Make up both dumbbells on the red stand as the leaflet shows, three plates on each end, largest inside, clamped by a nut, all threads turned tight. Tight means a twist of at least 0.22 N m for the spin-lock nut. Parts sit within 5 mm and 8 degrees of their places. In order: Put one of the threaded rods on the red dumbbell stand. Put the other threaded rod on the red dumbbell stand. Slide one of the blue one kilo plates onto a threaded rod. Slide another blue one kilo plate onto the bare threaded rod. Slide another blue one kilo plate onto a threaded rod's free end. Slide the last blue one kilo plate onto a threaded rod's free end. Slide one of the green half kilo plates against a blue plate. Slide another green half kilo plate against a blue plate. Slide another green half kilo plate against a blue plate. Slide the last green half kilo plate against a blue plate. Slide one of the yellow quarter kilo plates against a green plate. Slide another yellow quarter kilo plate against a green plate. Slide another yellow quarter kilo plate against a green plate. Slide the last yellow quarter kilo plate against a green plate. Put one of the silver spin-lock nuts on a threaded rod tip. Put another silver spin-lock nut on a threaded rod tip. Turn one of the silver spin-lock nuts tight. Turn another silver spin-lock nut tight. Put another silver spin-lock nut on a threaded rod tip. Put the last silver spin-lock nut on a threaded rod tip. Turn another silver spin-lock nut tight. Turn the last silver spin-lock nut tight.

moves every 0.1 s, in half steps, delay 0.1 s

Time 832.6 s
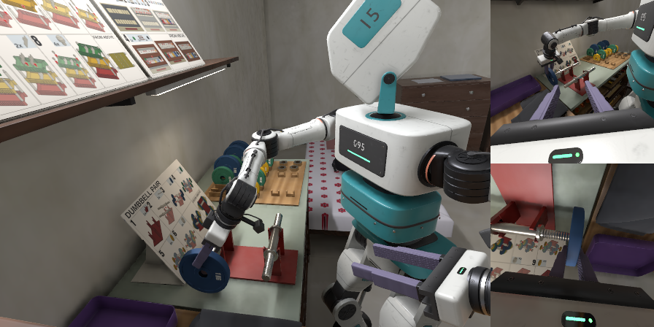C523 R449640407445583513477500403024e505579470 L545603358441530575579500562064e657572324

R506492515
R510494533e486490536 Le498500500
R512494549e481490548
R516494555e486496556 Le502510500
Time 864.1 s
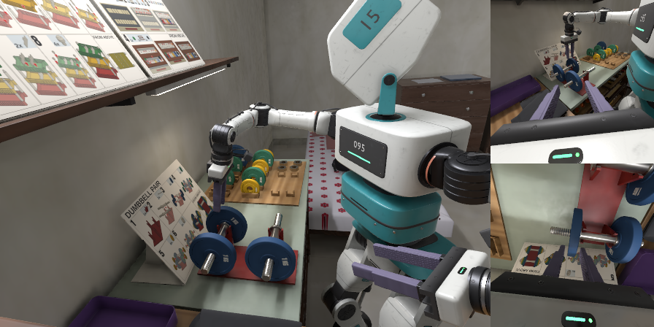C523 R460630461481598505477501403038e504568527 L545603358441530575579500562064e657573324

R511480579501500506500e534492569
R513496597503500506500e543506582
R514504605503500506500e552512585
R514504605503502506500
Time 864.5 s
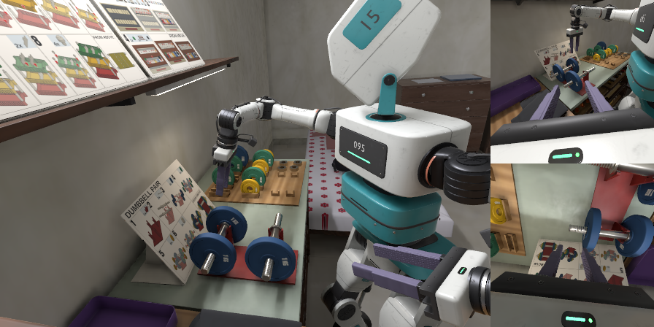C523 R463621478477597506476500403048e511566541 L545603358441530575579500562064e657574324

R514504605503502506500
R512504605503500506500
R512506605503500506500
R514504605503502506500
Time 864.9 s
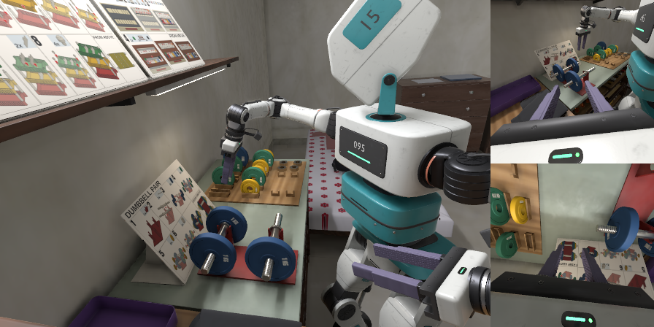C523 R466622501472596507476500403048e526570559 L545603358441530575579500562064e657574324

R514504605503502506500
R512504605503502508500
R514506605503500508500
R514504605503500508500
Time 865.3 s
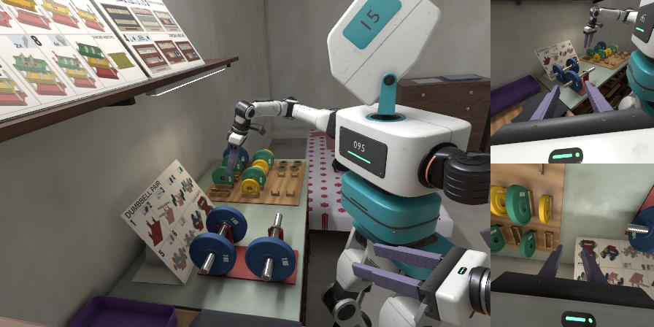C523 R469623525467594508475500403048e543576571 L545603358441530575579500562064e657574324

R514504603503502506500
R512504603503502506500
R512504605503502508500e570526512 Le502500500
R514504605503502508500
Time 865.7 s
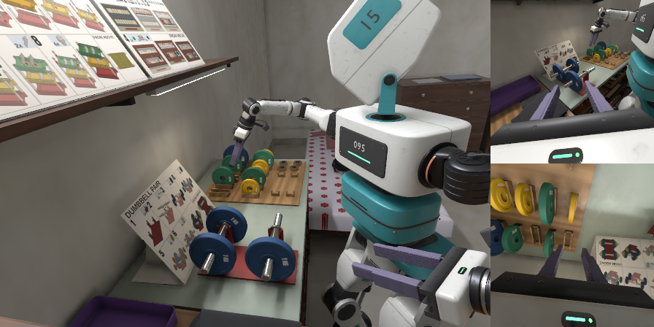C523 R471624545462592509475500403048e561580577 L545603358441530575579500562064e657574324

R514504605503500508500
R514504605503500506500
R514502605503502508500
R514504605503502508500e538518498
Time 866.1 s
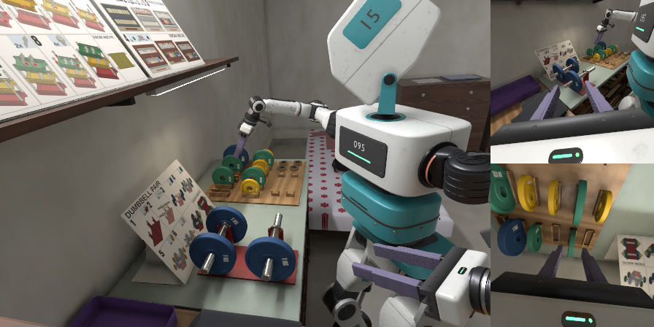C523 R474625568457590511475500403048e575585578 L545603358441530575579500562064e657574324

R514504605503502508500e530520497
R512504605503502508500
R514504605503502508500
R514504605503502508500
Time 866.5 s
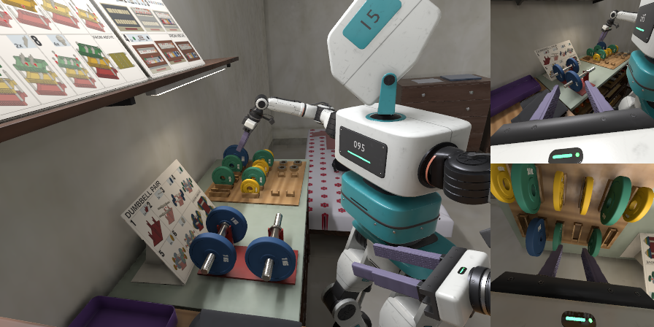C523 R477626595452587512474499403048e582588578 L545603358441530575579500562064e657574324

R512504603503502508500
R509506600505502508500e490506501
R499518583e480508500
R489528560502500504500
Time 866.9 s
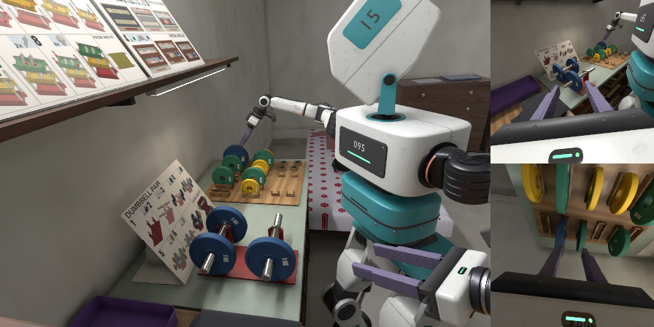C523 R480627618447584514473499404048e582589578 L545603358441530575579500562064e657574324

R486524534
R489516513
R494508503
hold
